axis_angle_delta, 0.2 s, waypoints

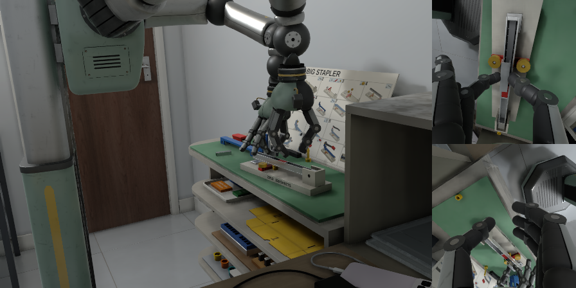R 425 -266 943, -1 0 -100, -97 23 1, 26, tips 0 -23 145, 23 21 147, 0 21 147, -23 21 147. L 475 -12 869, -17 -6 -98, 94 28 -18, 8, tips 0 14 145, 23 -84 143, 0 -11 146, -23 -77 145. Base. Camera 30 -1125 1203, 24 94 -25, 96 -26 -6

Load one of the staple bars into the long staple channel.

right position: 0.0 0.0 0.0; gripper: 2.5; thumb: 0.0 0.0 0.0; index: 0.0 0.0 0.0; middle: 0.0 0.0 0.0; ring: 0.0 0.0 0.0
left position: 0.1 0.0 -0.5; rotation: 0.13 0.99 0.00 0.8; gripper: 0.0; thumb: 0.0 -1.0 -0.4; index: 0.0 -0.4 -0.3; middle: 0.0 1.4 -0.6; ring: 0.0 0.0 0.0
base: 0.0 0.0 0.0
